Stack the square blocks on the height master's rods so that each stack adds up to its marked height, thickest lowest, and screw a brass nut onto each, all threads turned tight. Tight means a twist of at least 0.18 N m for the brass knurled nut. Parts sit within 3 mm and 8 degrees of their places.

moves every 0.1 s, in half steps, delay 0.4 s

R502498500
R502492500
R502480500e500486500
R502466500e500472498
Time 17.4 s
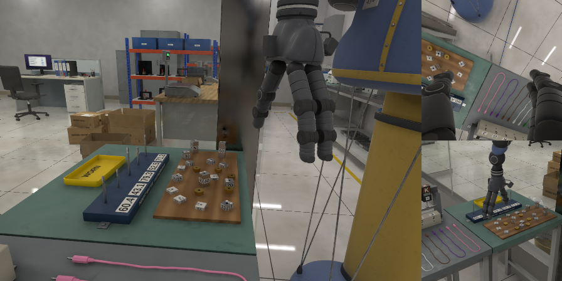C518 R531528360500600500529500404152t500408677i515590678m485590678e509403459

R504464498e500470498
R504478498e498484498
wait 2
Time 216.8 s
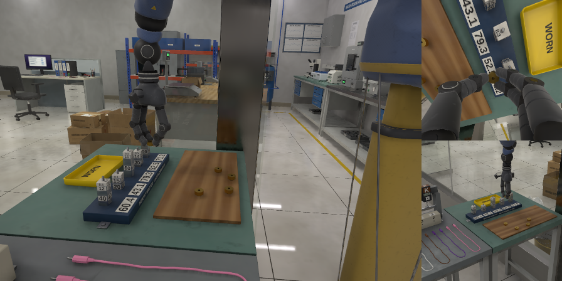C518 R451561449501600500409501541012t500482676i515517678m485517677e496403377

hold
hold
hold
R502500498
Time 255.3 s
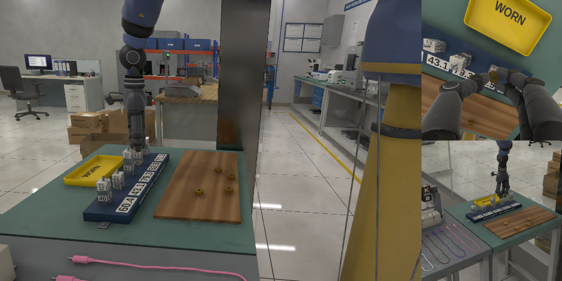C518 R442566448500600499490501600010t500484676i515518678m485516677e494407383

R502498502500596498500
R502498502500596500500
R504498502500596500500
R504498502500598500500
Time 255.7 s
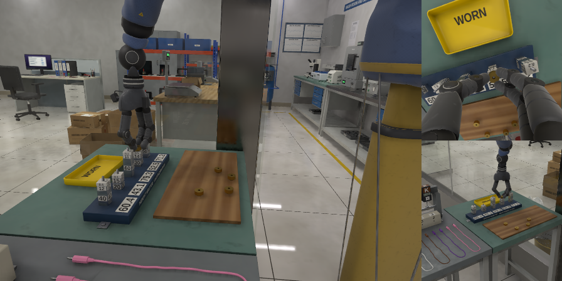C518 R441566448500600499550501586010t500484676i515518678m485516677e494405384

R504498502500600498500
R504498502500600498500
R504498502500600500500
R506498502500600500500
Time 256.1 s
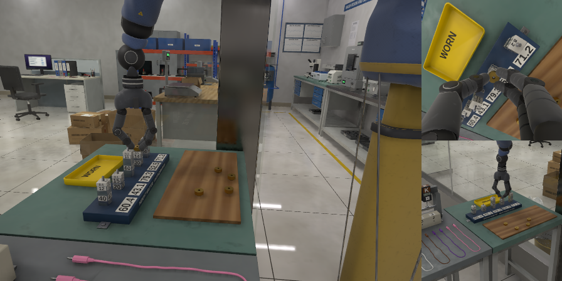C518 R441566449500600500595501532010t500484676i515518677m485516677e494403386

R506498502498600500500
R506498502498602500500
R506496502500602498500
R506496501500596498500
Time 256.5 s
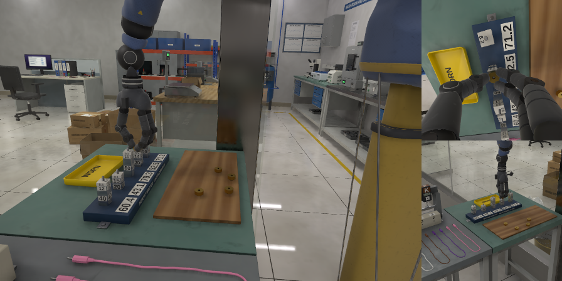C518 R441566450500600500591500459010t500484676i515518677m485516677e494401389

R506498501500578500500
R506498501498564500500t500520490i500486494m500484493
R504498500498558500500t500522490i500484494m500482492
R504498498500556500500t500521490m500481492
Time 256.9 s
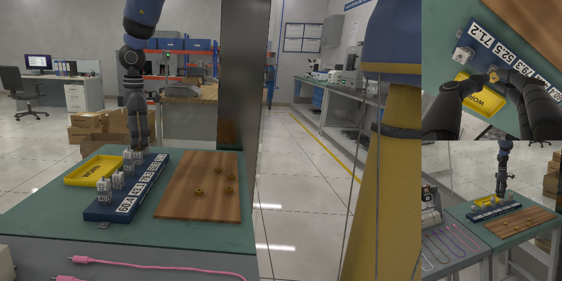C518 R441566450500600500538500408010t500484676i515518677m485516677e494399392

R504498498500556500500
R504498498500556500500m500480491
R502502500500556500500t500515493m500484494
R502504502500550500500i500485494
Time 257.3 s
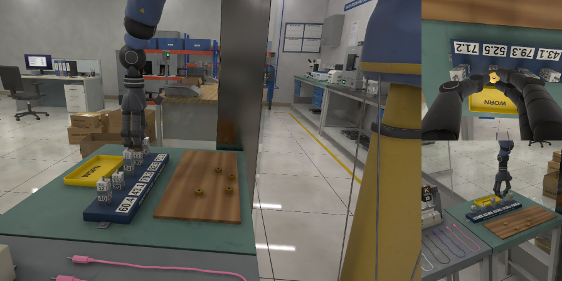C518 R442566451500600500487500401010t500485675i515518677m485517678e494397395

R502504502500530500500t500514493i500484493m500483493
hold
hold
Ri500485493m500484493
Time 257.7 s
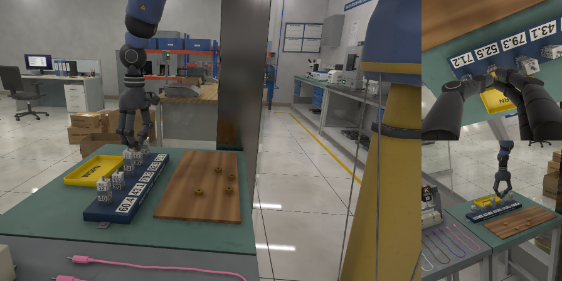C518 R442565450500600500449500414001t500492672i515516677m485515677e495394397

Rt500506497i500491496m500490496
Rt500492502i500501499m500501499
Rt500483504i500508501m500508501
R502504502500502502500t500481505i500509501m500509501
Rt500479506i500510502m500510502
Rt500489503i500507502m500504501
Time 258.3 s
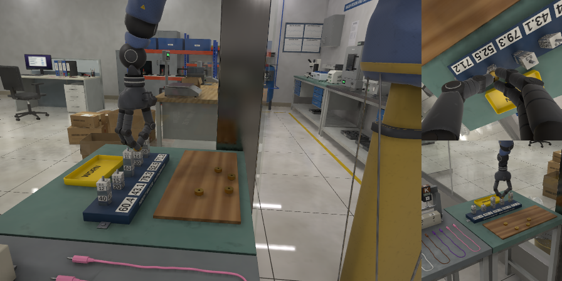C518 R442565450501600500439500421001t500492672i515516677m485516677e495394398

Rt500499500i500503500m500501500
R502494500500494500500i500499500m500499500
R502496498500474500500t500503499
R500498498500450500500
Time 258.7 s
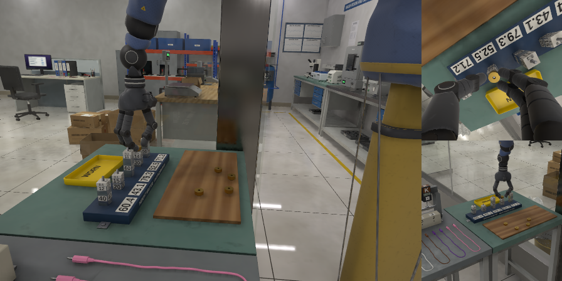C518 R442567451500600500438500422030t500473677i515524678m485525678e494394399

R500500498500428500500
R500498498500416500500t500501500
R500498500500424502500
R498496498500442502500t500504500i500494500m500495500
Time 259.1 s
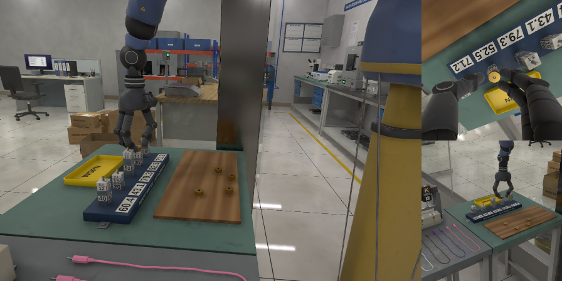C518 R442566451500600500444500417029t500473677i515525678m485525678e494395398

R500496500500468500500t500505500
Ri500494500m500495500
Rt500505500i500499499m500495500
Rt500504500m500495500
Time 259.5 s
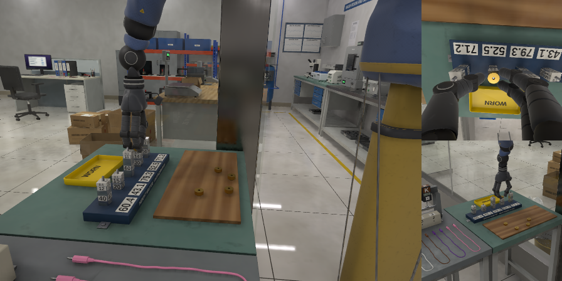C518 R442567450500600500497500400028t500474676i515524678m485524678e494398395

Rt500499500m500498500
Rt500508497i500490497m500493497
Rt500515493i500484495m500488494
R504498500500504500500t500517493m500487494
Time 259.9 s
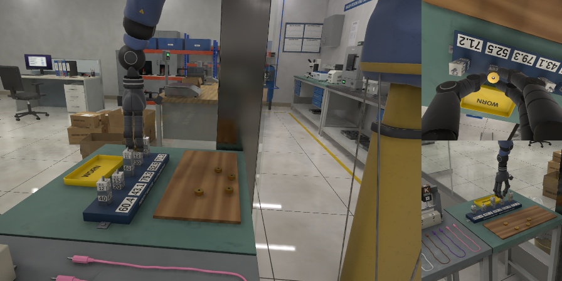C518 R441567450500600500511500401018t500479676i515520679m485519678e494398394

R504496500500518500500i500485495
R504496500500532500500m500490496
R504496500500536500500t500518492i500484494m500488496
R504496500500534500500t500520491i500483493m500487495
R504496500500534500500t500520491m500486495
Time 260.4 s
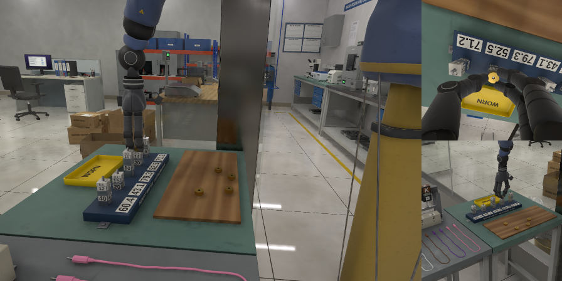C518 R441567450500600500510500400013t500482676i515519678m485515677e494398394

R502496500500534500500m500485494
R502498500500532500500t500521490i500483493m500483493
R502498500500530500500m500482492
R502498502500520502500
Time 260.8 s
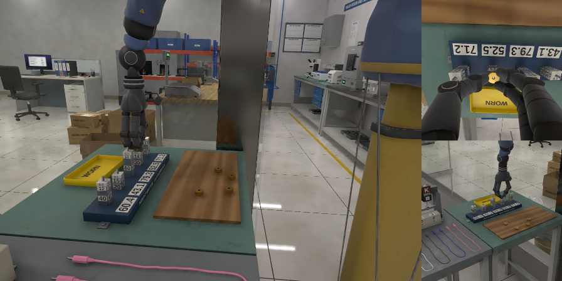C518 R442567450500600500485500401011t500483675i515517677m485516677e494397395

R500498502i500485494m500481492
hold
R500498502500500500500
R500500502500504500500
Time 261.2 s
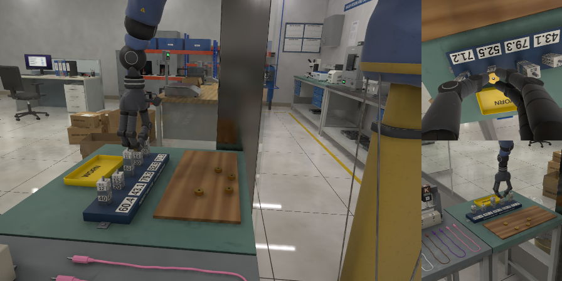C518 R442566450500600500463500407010t500484675i515515677m485517678e494396397

R500500502500514500500
R500498502500526500500
R500500502500530500500
R500500502500526500500t500519491m500479491e496518502
hold
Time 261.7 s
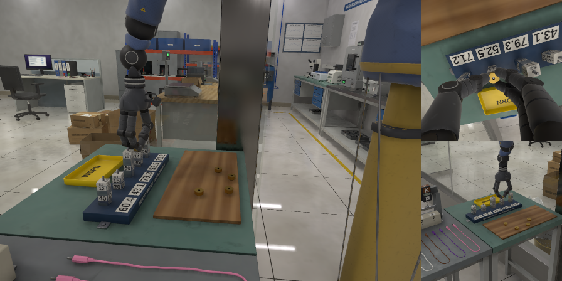C518 R442566450500600500459500409010t500484675i515515677m485517678e494395397

R500502502500506502500t500517492i500489495m500480492
Rt500513495i500492497m500483494
Rt500510497i500495498m500486495
Rt500506498i500497499m500491497
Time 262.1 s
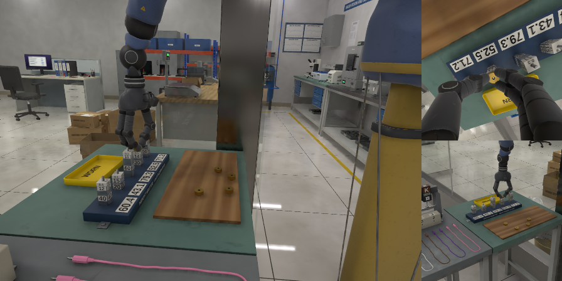C518 R442566450501600500444500417009t500484675i515514677m485518678e494395398

Rt500502499i500499500m500497499
Rt500500499i500501500m500501500
Rt500499500i500502500m500502500
Rt500498500i500504500m500503500
Rt500496500i500506500m500504499
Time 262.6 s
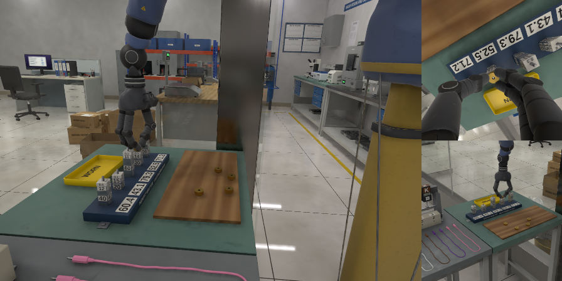C518 R442566450500600500442500418010t500483675i515514677m485518678e494395398

Rt500492500i500511501m500505499
Rt500491501i500513502
Rt500495501i500512502m500502500
Ri500504501
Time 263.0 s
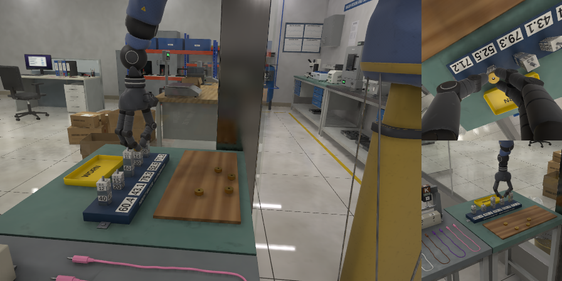C518 R442566450500600500442500419014t500482675i515515676m485521679e494395398

R504492500t500500501i500499501
R504480500i500497500
R504470500
R506462499500496500500
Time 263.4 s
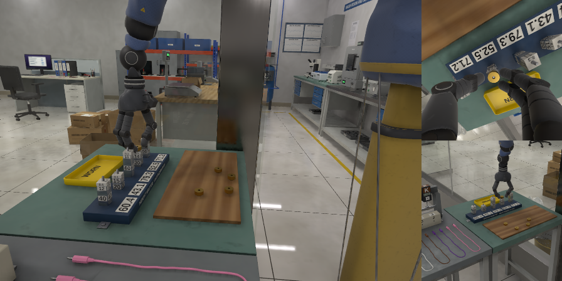C518 R442567450500600500442500419031t500473676i515527678m485525678e494395398

R512462499500488500500
R528474500500470500500
R546490500500448500500
R562502497500428500500
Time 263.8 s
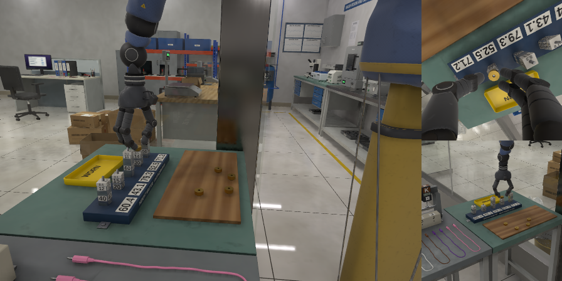C518 R442564451500600500442500419031t500473677i515526678m485526678e495392398

R575506496502416500500
R579508497502410500500
R579510497500410498500
R578512499500412498500
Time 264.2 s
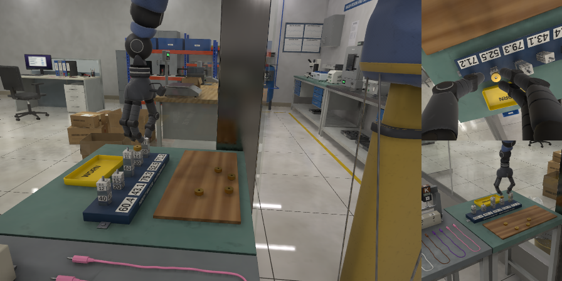C518 R447559450499600500461499408030t500473677i515526678m485526678e497387395

R576512498500412500500
R576514498500410500500
R578516499500410500500
R578516499500410500500
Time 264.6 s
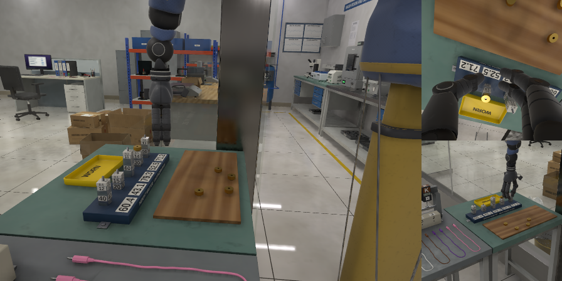C518 R464561450500600500525500403030t500473677i515526678m485526678e497387389

R576516498500412500500
R577518496500412500500
R576520498502410500500
R572520498502416500500
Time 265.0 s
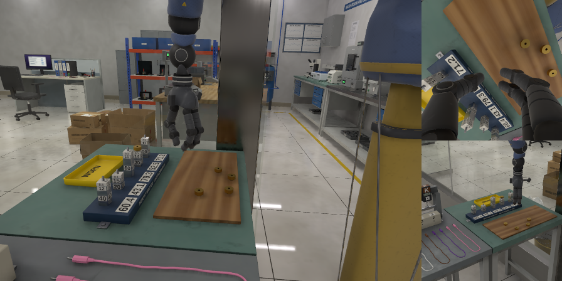C518 R480564449500600500580500440030t500473677i515526678m485526678e497389385

R564522499500426498500
R548520498500444498500
R530516501500466500500
R516510501500482500500
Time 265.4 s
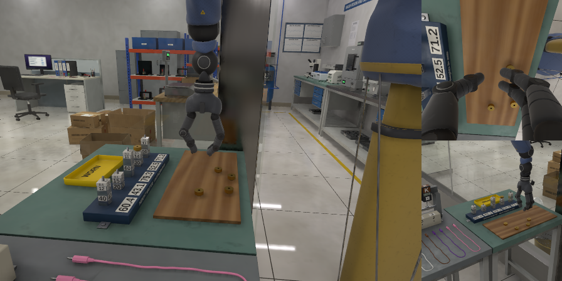C518 R496568448499600500600501502030t500473677i515526678m485526678e497393383

R508502501
hold
hold
hold
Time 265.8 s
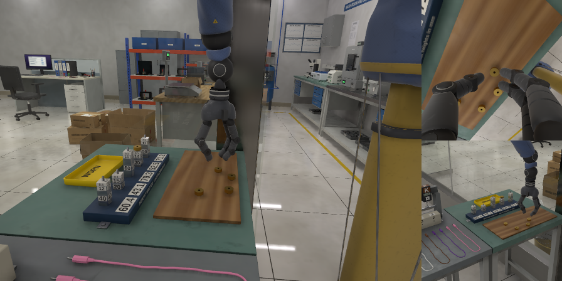C518 R506573448500600500590500543030t500473677i515526678m485526678e495398384

R502498500
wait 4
R502512498
R502526498
R502534498
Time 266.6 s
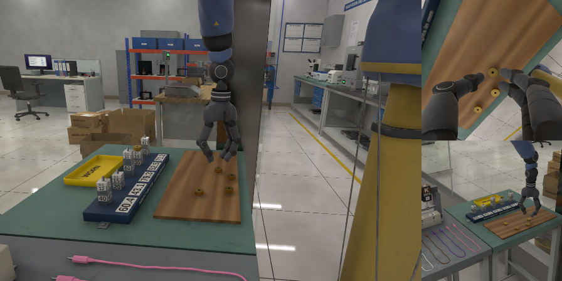C518 R507574448500600500589500546030t500473677i515526678m485526678e495399384

R502534500
R502528502
R502516502t500504500i500496500m500497500
R502506500t500505500i500495500m500496500
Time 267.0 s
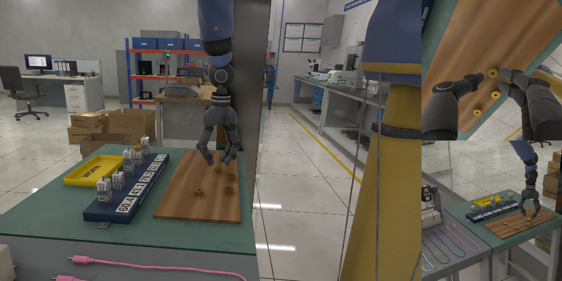C518 R507579448500600500589500545030t500473677i515526678m485526678e494403385

R502500500t500505500i500495500
Rt500505500i500495500m500496500
Rt500505500i500495500m500496500
Rt500505500i500495500m500496500
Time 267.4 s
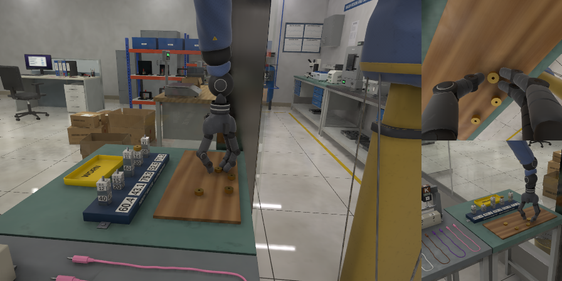C518 R507583448500600500589500545025t500476677i515523678m485523678e493407386

Rt500499500i500500499m500496501
Rt500499499i500500499m500496500
Rt500506498i500495498m500498499
Rt500512496i500492498m500496498
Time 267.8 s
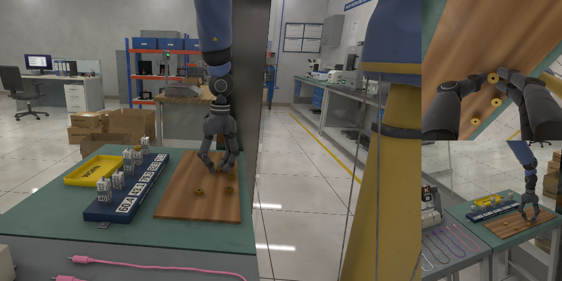C518 R507583448500600500589500546017t500480677i515520678m485520678e493407387

Rt500510497i500493498m500498498
Rt500509497i500493498m500495498
Ri500492498m500494498
hold
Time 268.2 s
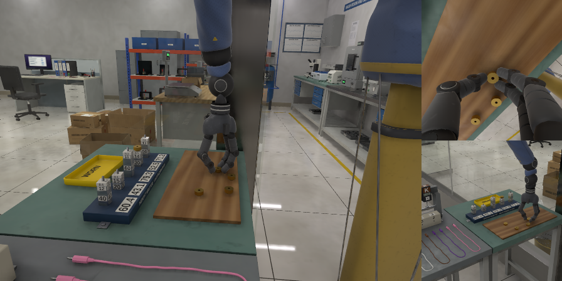C518 R507583448500600500589500546016t500480677i515519678m485518678e493407387

hold
R502486500
R498472502500496500500
R483458507500478500500
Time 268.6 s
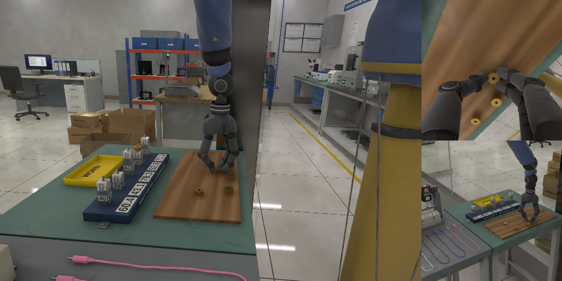C518 R507583448500600500589500546014t500482676i515518678m485518678e493407387

R467450513500458500500
R446448520500436500500i500492497m500494498
R432454522500420500500t500510496i500491496m500493497
R426458524500412500500t500511496i500490496m500492497
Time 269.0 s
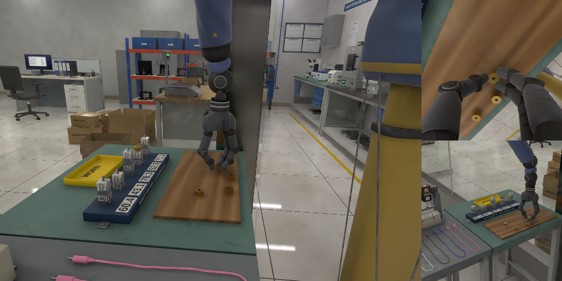C518 R506580448500600500588500548013t500482676i515518678m485518678e494404386

R423460528500408500500m500491497
R423464528498408502500i500490497
R424468526498408502500
R426470526500408502500
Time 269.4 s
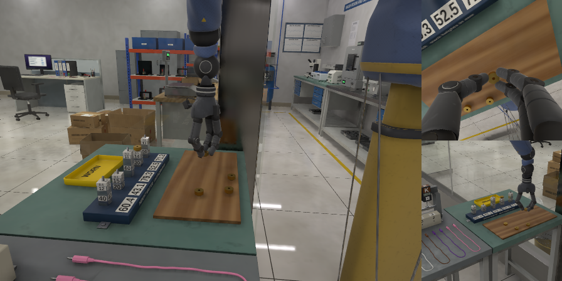C518 R493570452500600500553500585013t500482676i515518678m485518677e495399382

R424472526500408502500
R426474526500410502500
R426476526500410502500
R426478526500408502500
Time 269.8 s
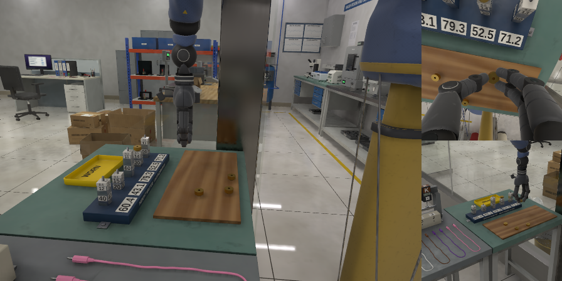C518 R474562459500600500478500598013t500482676i515518678m485517677e495401381

R426480524500410502500
R436486523502422502500
R446492520500434502500
R465498513500454502500
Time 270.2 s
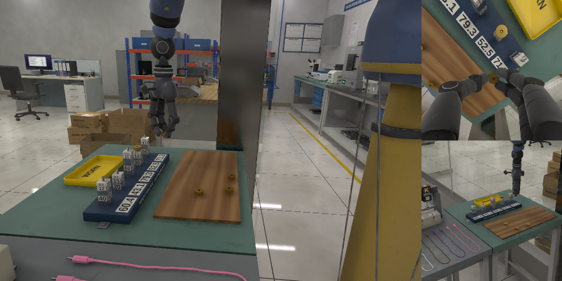C518 R457557464500600499421501561013t500482676i515518678m485517677e494407382

R479502506500472502500
Rt500509497i500491497m500494498
R502498500t500508497i500493497m500495498
hold
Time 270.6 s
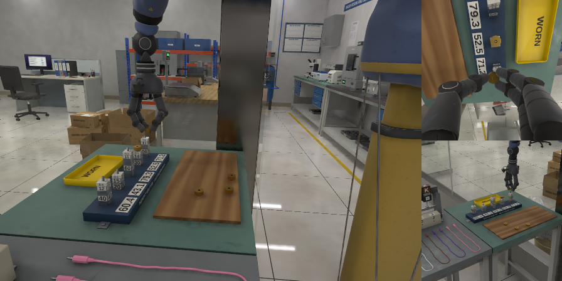C518 R446556468501600500402501519013t500482676i515518678m485517677e493412385

Rt500508497
R502498500
R502502500
R502504502500498500500
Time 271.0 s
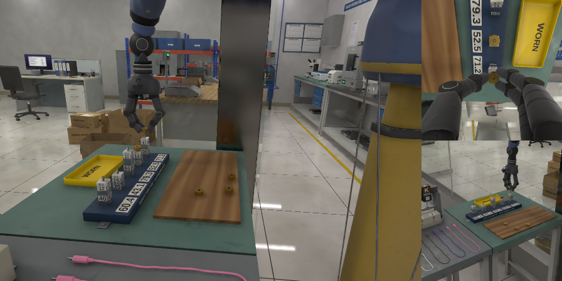C518 R444557469500600500401500512013t500482676i515518678m485518677e492414387

hold
R502498500
hold
hold
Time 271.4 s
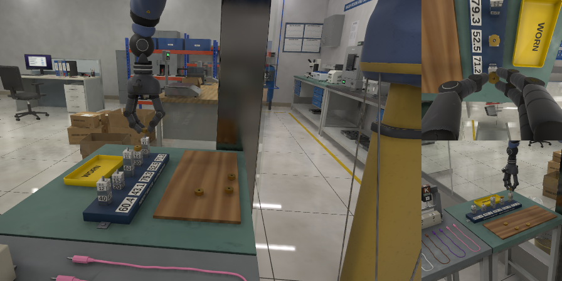C518 R444557469500600500401500512013t500482676i515518678m485518677e492415387

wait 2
R502498498
R502500498
R504500498
R504500498
R502502498
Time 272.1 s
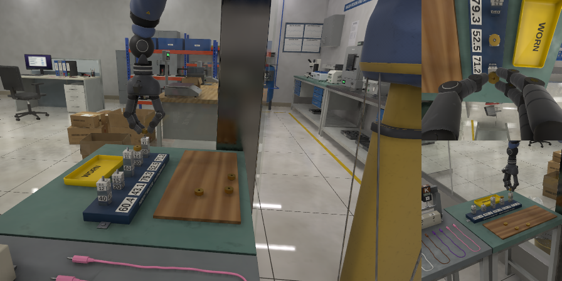C518 R444558469500600500401500511013t500482676i515518678m485518677e492415387

R502504500
R502504500
R502504500
hold
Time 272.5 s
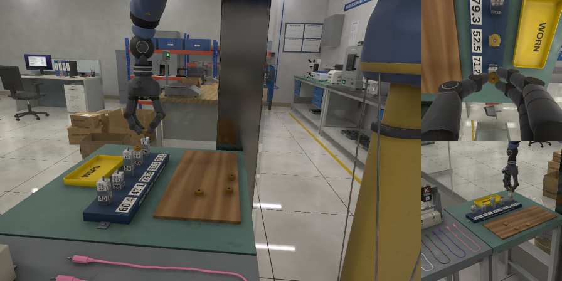C518 R444558469500600500401500511013t500482676i515518678m485518677e492415387

hold
hold
R504498498
R504500498
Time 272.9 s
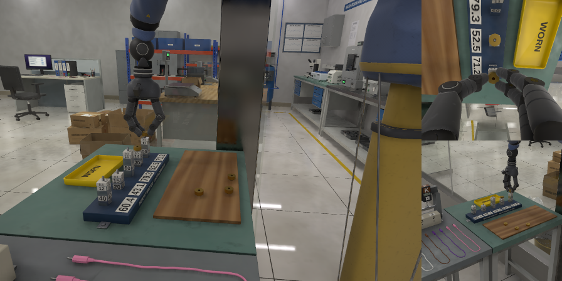C518 R444560469500600500401500511013t500482676i515518678m485518677e492416388

R502502500
R502502500500506500500
R502500498500528500500
R502496498500554500500
